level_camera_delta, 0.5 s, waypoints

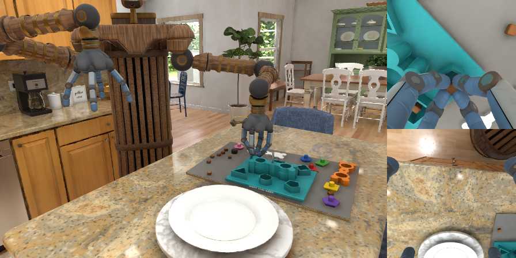R -354 191 968, 0 100 0, 98 0 20, 195, tips 0 -110 179, 109 0 179, 0 109 179, -109 0 179. L 261 466 1092, -1 100 0, -84 -1 55, 12, tips 0 15 179, 16 0 178, -1 -16 179, -16 0 178. Base. Camera 543, -1 31 95, 100 3 0

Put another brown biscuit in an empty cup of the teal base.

R500500501 L500505501500500499488t500491495i489500494m501513493r511500494 B500500500
